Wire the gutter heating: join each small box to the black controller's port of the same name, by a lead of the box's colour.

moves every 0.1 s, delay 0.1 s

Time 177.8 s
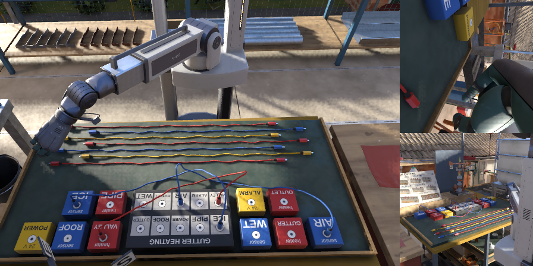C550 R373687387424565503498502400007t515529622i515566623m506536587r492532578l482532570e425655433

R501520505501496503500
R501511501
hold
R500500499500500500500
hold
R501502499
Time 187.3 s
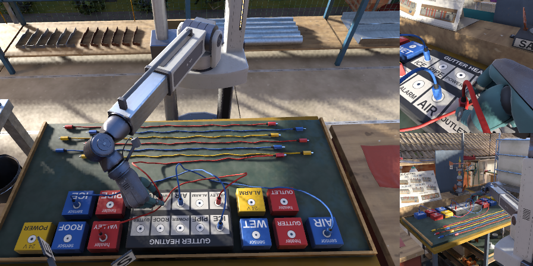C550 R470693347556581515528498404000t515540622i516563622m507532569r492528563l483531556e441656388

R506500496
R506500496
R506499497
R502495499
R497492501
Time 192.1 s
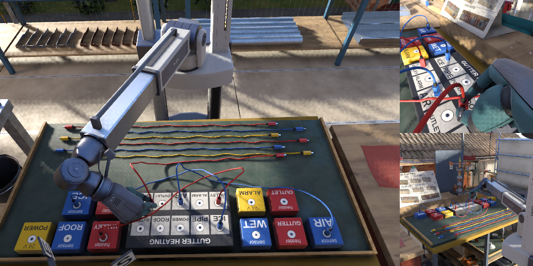C550 R464687341542581540571498429000t514539622i516562622m507533570r492529563l483531556e428650361

Rt503521491i502483495
hold
hold
hold
hold
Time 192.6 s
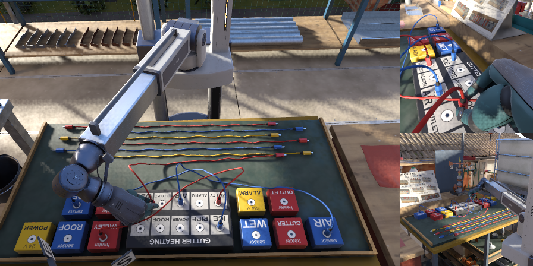C550 R464687341540581542574498433000t514540622i517563622m507533570r492529563l483531556e428650360

R506502506502500503500
R512505513505500506500
R513508513506500507500
R510509509505500506500
R506508504503500504500
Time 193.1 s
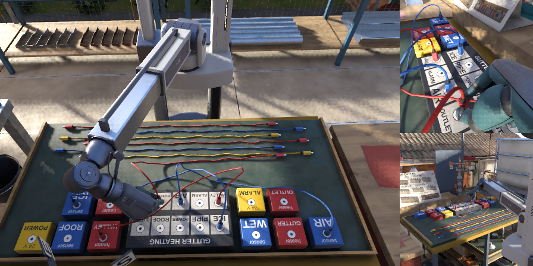C550 R469690346533581548574510433000t514540622i517563622m507533570r492529563l483531556e436650362

R502507501
R500505500
R499504500
R499503500
R500503499
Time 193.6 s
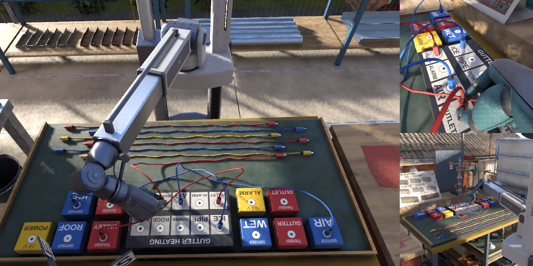C550 R469693347532581549573512433000t514540622i517563622m507533570r492529563l483531556e437652363

hold
Rt503522490i502481494
R500501500t504525488i503477492l501500501
Rt504529485i503473490
Rt505532483i503470488
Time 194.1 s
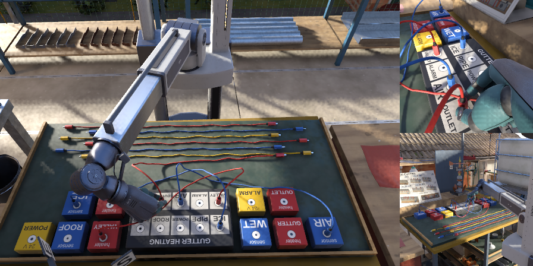C550 R469693347531581549573512433000t515540622i520562623m507533570r492529564l483531556e437653363

Rt506535480i502467486
Rt507537477i503464483
Rt507537477
hold
hold
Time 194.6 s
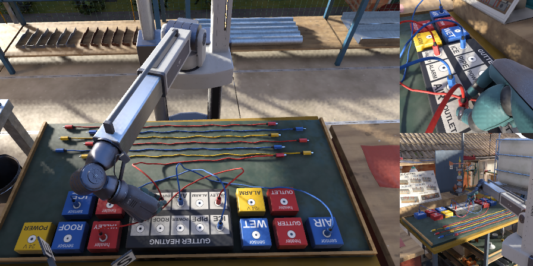C550 R469693347532581549573512433000t514541622i517562622m507533570r492529564l483531556e437653363

R499503500500500498500t506534480i505466486
R499504500499500497500t505530484i504471489
R499504500497500499500t505527486i504475491
R500504500496500502500t504525488i502477492
R501503500494499506500t504523490i504479494
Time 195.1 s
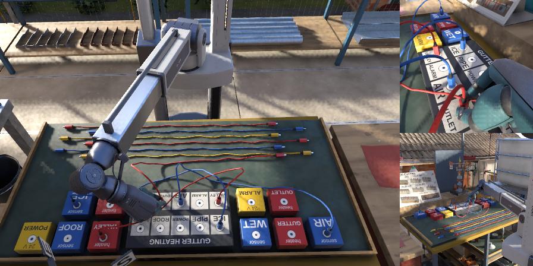C550 R469694347533583546574508433000t515541622i515563622m507533570r492529564l483531556e436653364

R501502501490499509500t503522490i503480494
R501502502488499510500t502521491i503481495
R501502502488499511500t502521491i502483495
R501502501488499511500
R501502501489499510500t502521491i503484495
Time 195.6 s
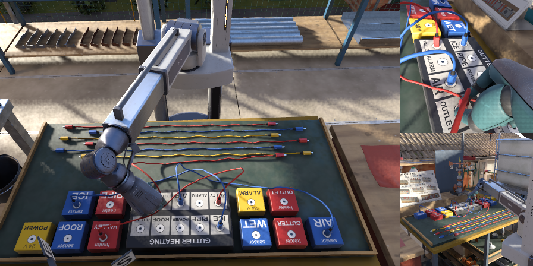C550 R470694347516595527574507433000t516539623i516562622m507533570r492529564l483531556e444648373

R500502500493499507500t501520491
hold
hold
hold
R499503498503500498500t502528486i503474491m500500501r500501500l501500502
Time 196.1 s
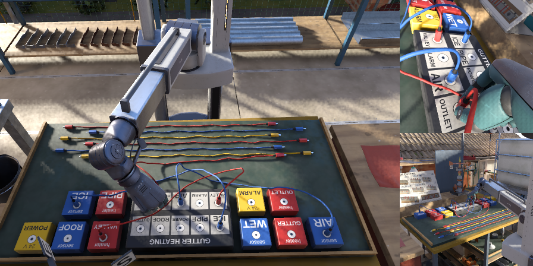C550 R470694347510597522574507433000t516540623i517563622m507533570r492529564l483531556e446647376

R499503497506500496500t505539476i506462482
R498505497504500496500t506540475i506461481r500500499l501500501
R498507498500500496500i505461480m500499500
R498509499497500497500t505540474i506461481m500499499
R498510499497500497500
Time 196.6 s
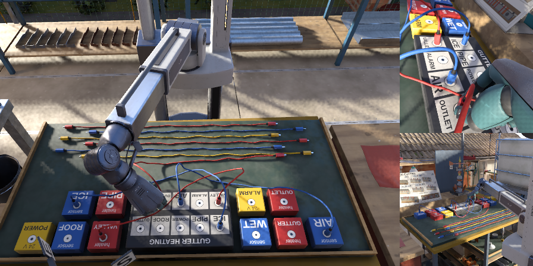C550 R469695347517595525574504433000t518541623i516562622m507533571r492529564l483531557e443649374

R499510499497501497500
R499510499497504497500
R499510500498510498500
R500510500499515499500
R500510500500517500500
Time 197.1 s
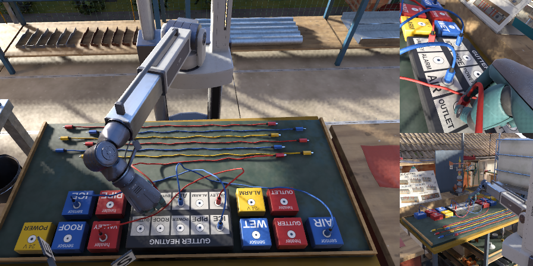C550 R469696347525595518565497424000t517542622i517563622m507532571r492529564l483531557e442652380

R500511500500518500500
R500511500499518501500
R500511500500517501500
R500511499500511500500
hold
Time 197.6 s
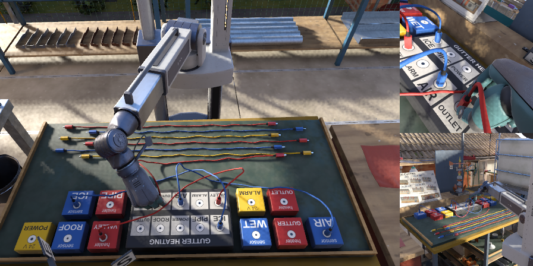C550 R469696348529595510541497409000t514542622i517563623m507532571r492529564l483531557e446652390

hold
hold
R500505498
R500500498
R500498498
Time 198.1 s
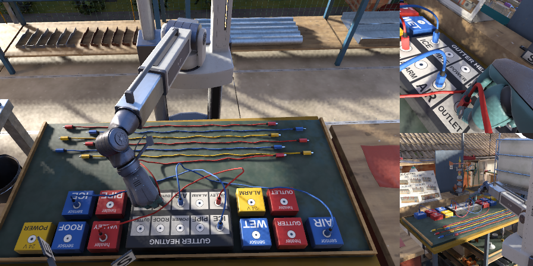C550 R469696348529595510541497409000t514542622i517563623m507532571r492529564l483531557e446652390

R500497498
hold
hold
R499499498t508538475i506461481
R499500498t505524487i503475491m500500503r499500502l500500502
R499501498t502493499i499504500m500499507r499501506l500501508
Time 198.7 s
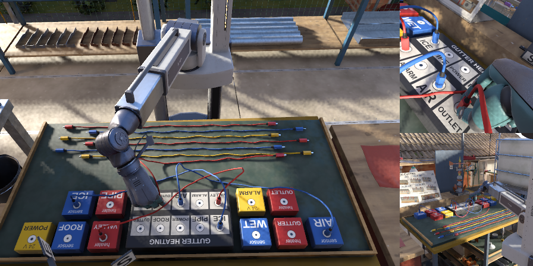C550 R469695348529595510541497409000t514541622i518563622m507533571r492529565l483531557e446651390

R499500498t501467501i497525500m500503514r500500509l500501509
R497495498t501463499i498529499r500502510l500501511
R493490497t500469499i498524499m500504509l500501507
R489486496t500488498i499508499r499501503
R485481494t500498500i499501500r499501502l500501502
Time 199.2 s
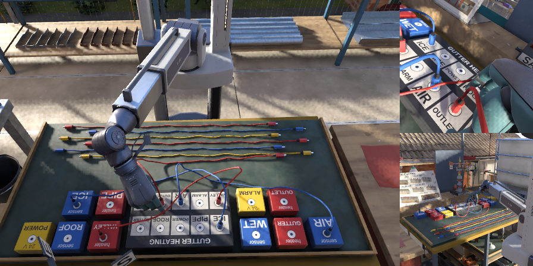C550 R467692346529595509541497409045t515504622i515591622m507536586r492531577l482532569e444648389

R482476493t500501500
R481475492
R481474492l500500501
R480474492
R481475492
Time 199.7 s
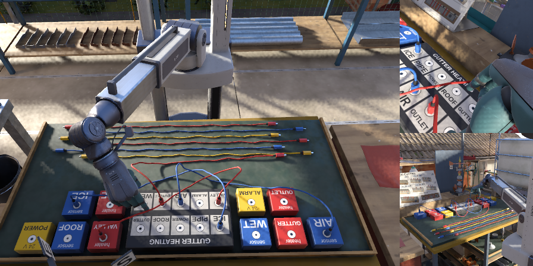C550 R456677342529595509540497409043t515505622i515590622m507536587r491532579l482532570e434636385

R483477493
R485480494
R488485495
R494492497
hold
